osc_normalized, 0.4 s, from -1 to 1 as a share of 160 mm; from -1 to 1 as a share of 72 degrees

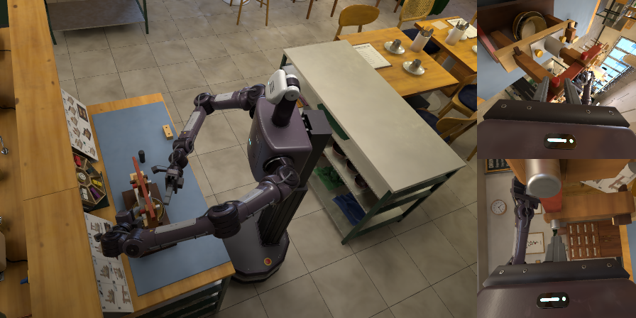R 504 182 314, 26 96 0, 0 0 -100, 0. L 609 234 326, -31 -77 -56, 16 -62 77, 30. Base. Camera 481 858 1490, -20 -58 -79, -98 15 13

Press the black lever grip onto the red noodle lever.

[-0.132, -0.292, -0.073, 0.095, 0.124, -0.095, 0.27, 0.059, 0.144, 0.139, 0.000, 0.000, 0.000, 0.45, 0.000, 0.000, 0.000]
